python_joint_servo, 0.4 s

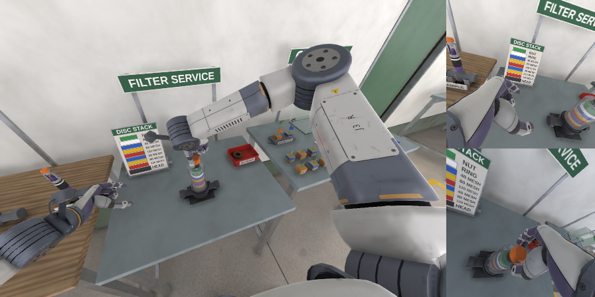R joints 114 19 -119 106 71 -76 112, 559 -64 235, -1 0 -100, 92 -38 0, 46, tips 15 16 124, 24 77 126, 6 77 126, -10 40 63, -22 40 58. L joints 25 69 -42 128 32 -38 103, 515 192 192, 26 -72 -64, -94 -33 -1, 49, tips 15 -3 124, 15 -90 126, 6 -43 74, -10 -40 66, -21 -39 60. Torso joints 729. Base. Camera 130 -29 649, 71 -26 -65, -34 -94 0
right.servo_j([1.998, 0.334, -2.070, 1.845, 1.242, -1.328, 1.950])
right.gripper.move(0.046)
right.move_thumb(0.015, 0.016, 0.124)
right.move_index(0.024, 0.077, 0.126)
right.move_middle(0.006, 0.077, 0.126)
right.move_ring(-0.010, 0.040, 0.063)
right.move_little(-0.022, 0.040, 0.058)
left.servo_j([0.440, 1.206, -0.734, 2.226, 0.558, -0.659, 1.805])
left.gripper.move(0.049)
left.move_thumb(0.015, -0.003, 0.124)
left.move_index(0.015, -0.090, 0.126)
left.move_middle(0.006, -0.043, 0.074)
left.move_ring(-0.010, -0.040, 0.066)
left.move_little(-0.021, -0.039, 0.060)
torso.move(0.729)
base.move(0.000, 0.000, 0.000)

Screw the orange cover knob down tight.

right.servo_j([1.996, 0.567, -2.099, 1.908, 1.217, -0.792, 1.111])
right.move_index(0.024, 0.078, 0.126)
right.move_middle(0.006, 0.078, 0.126)
right.move_ring(-0.010, 0.040, 0.066)
right.move_little(-0.021, 0.040, 0.059)
left.servo_j([0.437, 1.205, -0.734, 2.223, 0.555, -0.656, 1.805])
left.gripper.move(0.048)
left.move_thumb(0.015, -0.002, 0.124)
torso.move(0.730)
